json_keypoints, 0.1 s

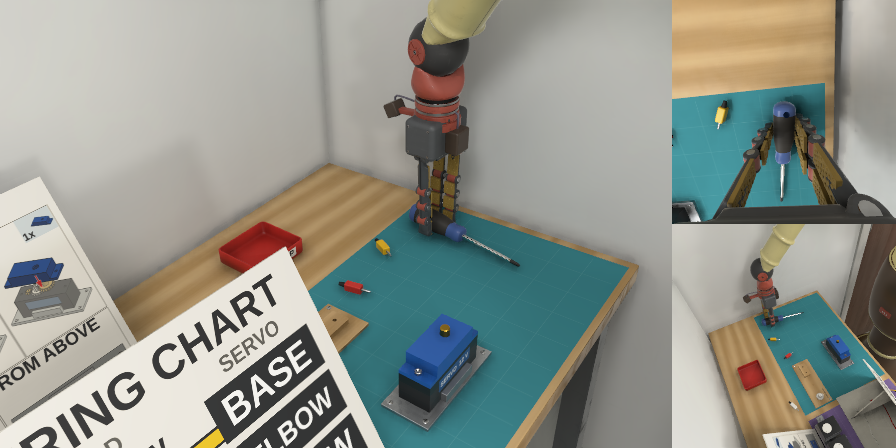R 640 -258 22, -1 1 -100, -14 -99 0, 33. Camera 238 565 613, 49 -68 -55, -83 -56 -5
{"arm": {"points": [640.9, -258.2, 142.4, 643.7, -231.2, 22.5, 636.3, -283.8, 22.2]}}

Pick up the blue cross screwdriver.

{"arm": {"points": [641.5, -257.6, 159.0, 642.0, -247.0, 39.1, 639.2, -266.9, 39.0]}}
